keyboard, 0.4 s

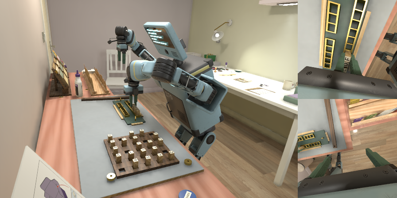R -191 252 1478, 0 100 0, -39 0 92, 110. L -77 462 1144, 0 100 0, 92 0 39, 16. Base. Camera 1509, 2 35 94, 100 -4 0

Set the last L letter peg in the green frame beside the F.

L> f3 e1 z17
